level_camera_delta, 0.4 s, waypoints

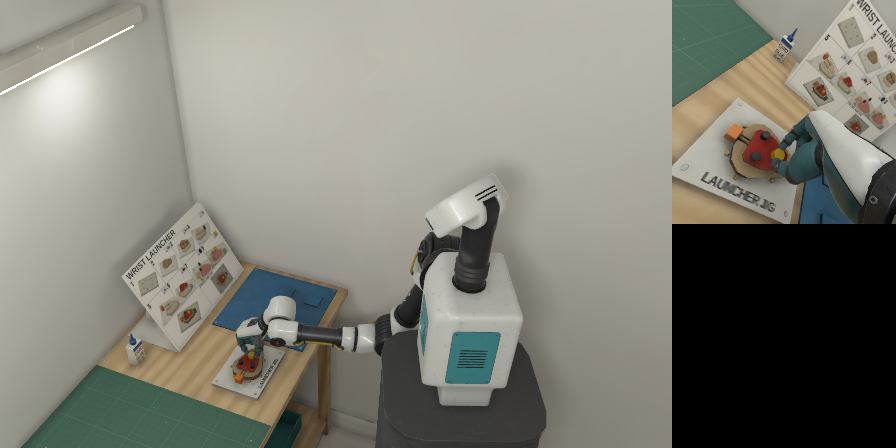R -242 1402 1255, 0 100 1, -93 0 37, 7, tips 16 31 124, 16 60 126, 7 45 63, -10 43 56, -22 42 51. Base. Camera 1450, 0 59 80, 100 -1 0

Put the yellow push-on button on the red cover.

R500502500500500500493t500503499i500497499m500500500r500500500l501500500 B500500500
